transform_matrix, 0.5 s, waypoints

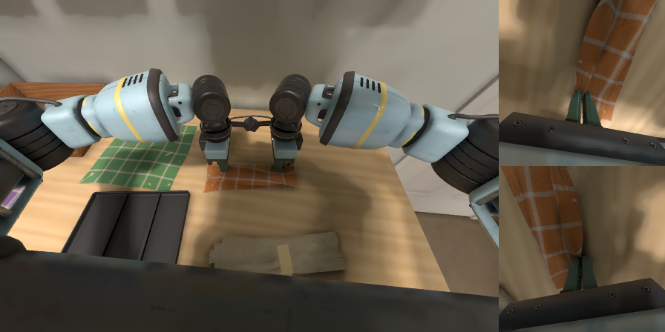R 507 -49 15, -5 -1 -100, 100 9 -5, 5. L 490 104 15, -6 -2 -100, -100 -8 6, 6. Base. Head 5 55. Camera 207 6 430, 57 5 -82, 9 -100 0
right matrix: -0.086 0.995 -0.051 0.507 0.996 0.085 -0.007 -0.049 -0.003 -0.051 -0.999 0.015; gripper: 0.005
left matrix: 0.081 -0.995 -0.058 0.490 -0.997 -0.081 -0.015 0.104 0.011 0.059 -0.998 0.015; gripper: 0.006
base: 0.000 0.000 0.000
head: 0.087 0.961

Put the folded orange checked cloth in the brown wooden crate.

right matrix: -0.077 0.996 -0.052 0.504 0.997 0.077 -0.007 -0.049 -0.003 -0.052 -0.999 0.012; gripper: 0.000
left matrix: 0.081 -0.995 -0.058 0.487 -0.997 -0.081 -0.007 0.104 0.002 0.059 -0.998 0.013; gripper: 0.000
